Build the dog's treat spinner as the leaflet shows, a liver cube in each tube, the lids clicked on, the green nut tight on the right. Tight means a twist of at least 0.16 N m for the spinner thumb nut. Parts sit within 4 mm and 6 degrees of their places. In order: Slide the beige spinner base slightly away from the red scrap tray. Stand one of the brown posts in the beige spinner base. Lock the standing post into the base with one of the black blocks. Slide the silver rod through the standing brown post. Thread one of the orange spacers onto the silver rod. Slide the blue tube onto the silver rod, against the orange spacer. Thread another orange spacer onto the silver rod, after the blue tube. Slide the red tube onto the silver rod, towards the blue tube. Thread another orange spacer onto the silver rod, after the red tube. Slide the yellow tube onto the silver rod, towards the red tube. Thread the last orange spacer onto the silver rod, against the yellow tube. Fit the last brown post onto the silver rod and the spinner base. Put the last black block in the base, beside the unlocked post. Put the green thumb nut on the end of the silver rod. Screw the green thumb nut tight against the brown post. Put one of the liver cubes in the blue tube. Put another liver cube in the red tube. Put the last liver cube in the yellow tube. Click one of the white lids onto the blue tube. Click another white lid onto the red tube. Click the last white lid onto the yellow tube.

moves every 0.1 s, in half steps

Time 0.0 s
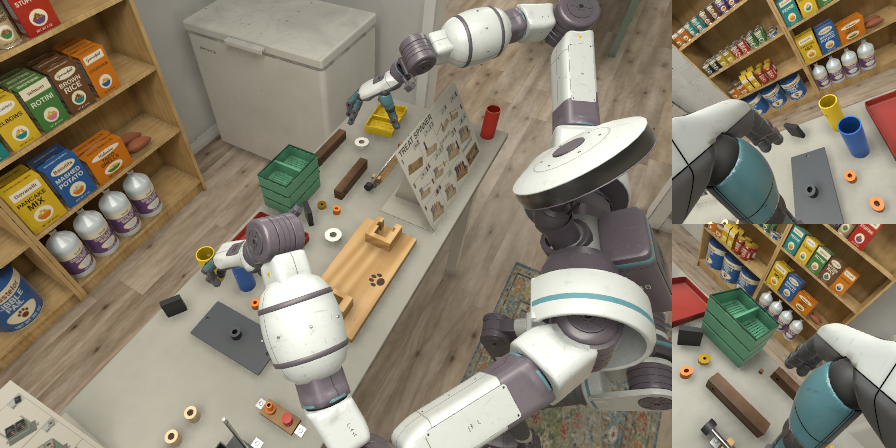C549 R519712536500600499404500528119t521486652i530630654m506630655e656651559 L438709390500600499596500472119t522514652i530370654m506370654e504713292

hold
R500496500 L500496500
R500488500e501492501 L500488500e499504510
R500476500e503480500 L501476501e499502516
R500466500e503466497 L503466500e500492517
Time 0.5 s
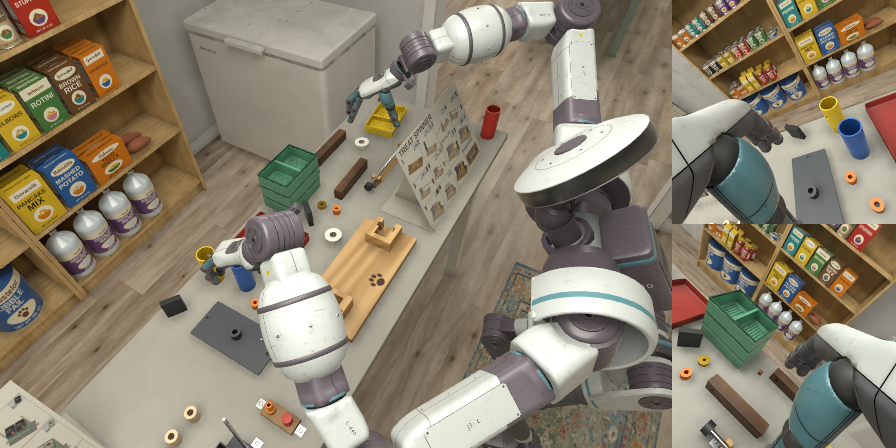C549 R519709536500600499404500528119t521486652i530630654m506630655e656650559 L438707390500600499596500472119t522514652i530370654m506370654e504713294

R503458500e503460497 L501458499e500482517
R501448499e504454496 L500448500e499474518
R500446500e503454494 L500446500e499470518
R500456500e501458496 L500454500e501472513
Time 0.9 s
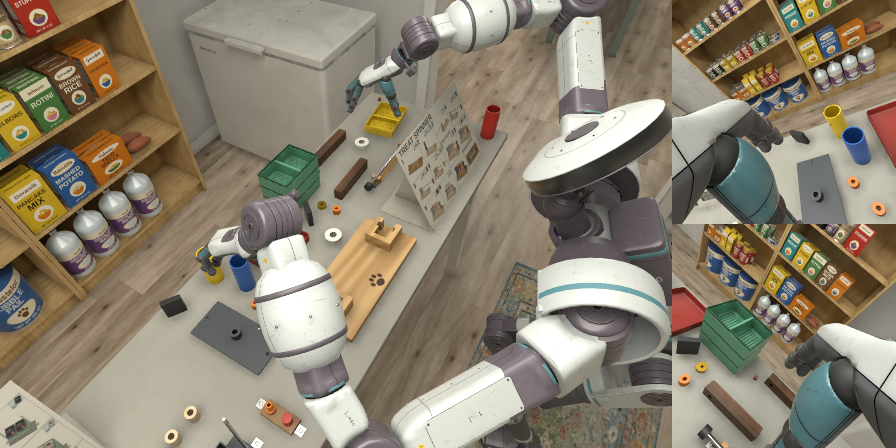C549 R519699535500600499404500528119t521486652i530630654m506630655e656641558 L439697390500600499596500472119t522514652i530370654m506370654e504708298

R500460500e503458497 L500458500e501472510
R500458500501500501500e503456497 L500460500499500501500e503470508
R500454500e503454497 L500456500e503466508
R500454500e501452496 L500454500e503464508
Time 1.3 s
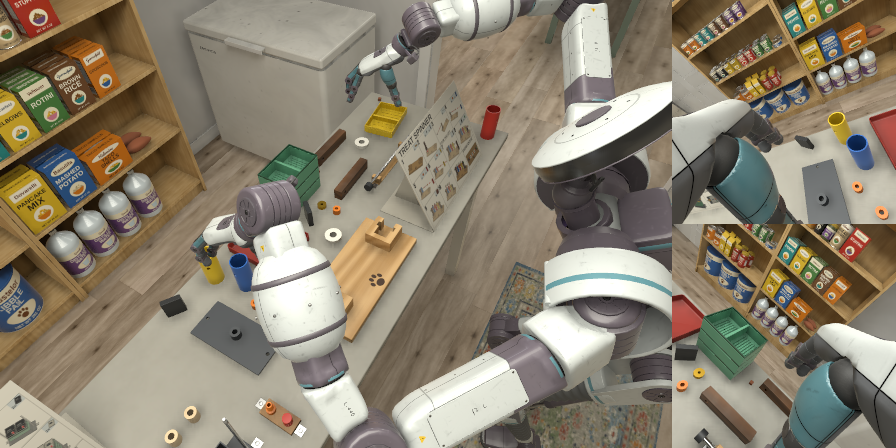C549 R519690536500600500404500528119t521486652i530630654m506630655e657632557 L439688390499600499596500472119t522514652i530370654m506370654e504702300

R500456500e501454496 L500456500e503464508
R500456500e501454496 L500456500e503464508
R500458500e503454497 L500456500e504464507
R500454500e501452496 L500454500e504462507
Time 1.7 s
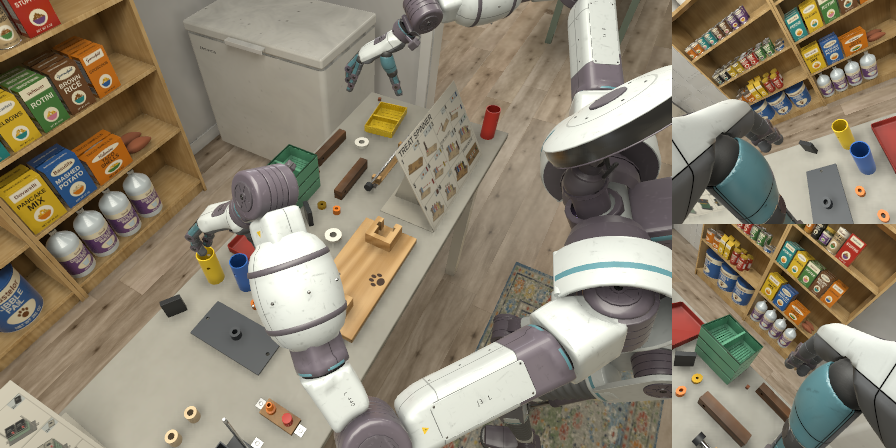C549 R519681536499600500404500528119t521486652i530630654m506630655e657622556 L439678390499600499596500472119t522514652i530370654m506370654e504694302

R500452500e501452496 L500452500501500501500e504462507
R500456500e503452494 L500456500e506462506
R500456500e504452496 L500456500e504462507
R500458500e504452496 L500456500e504462510
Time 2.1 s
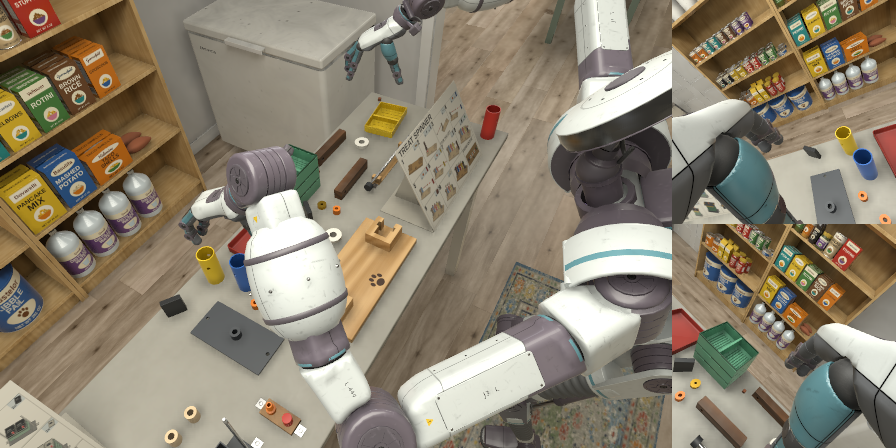C549 R519672535500600500404500528119t521486652i530630654m506630655e657612555 L439669389499600500596501472119t522514652i530370654m506370654e505686303

R500456500499500501500e504450496 L500456500e506462508
R501458499e503448494 L500456500e507460507
R501456499e503446494 L501456499e509458506
R500458500e500446494 L501460499e510460507
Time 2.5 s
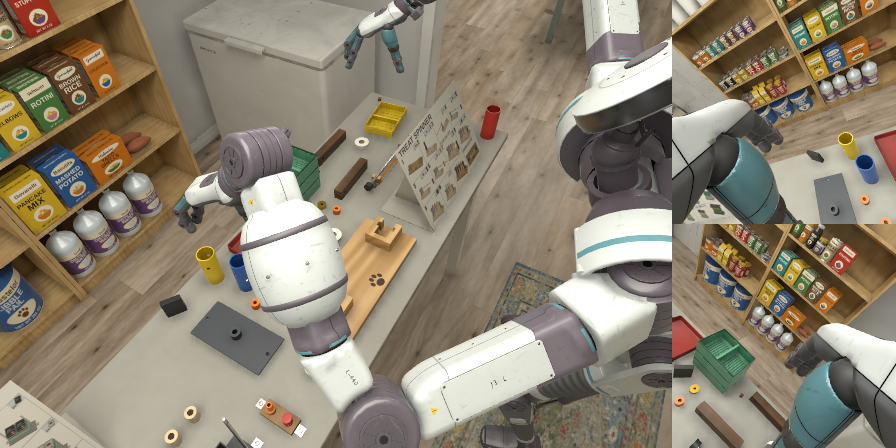C549 R519662535499600499404499528119t521486652i530630654m506630655e657601554 L439659390499600500596501472119t522514652i530370654m506370654e507678305

R500458500e500444494 L500462500e511462508
R499464501e499444493 L499466501e513464510
R499474501e496444493 L499476501499500499500e516468507
R497490500501500499500e493462496 L497492500e513484510
